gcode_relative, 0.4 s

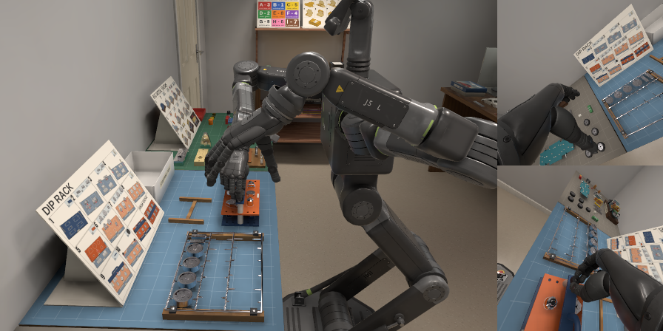R 341 77 109, 0 -1 -100, 25 97 0, 10, tips 20 33 125, 20 62 125, 5 54 125, -10 42 62, -21 41 56. L 305 473 370, 0 0 -100, -100 0 0, 96, tips 15 12 123, 21 -106 124, 4 -106 125, -13 -107 122, -28 -104 102. Base. Camera 273 1121 687, 3 -91 -42, -100 -4 0

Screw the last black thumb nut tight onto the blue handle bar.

T1 G91 G1 X0.0 Y0.0 Z0.0 A0.0 B0.0 C0.0 S18.1
T1 M100 (thumb) -2.1 -15.4 4.0
T1 M100 (index) 4.6 9.8 2.1
T1 M100 (middle) -3.6 9.0 1.9
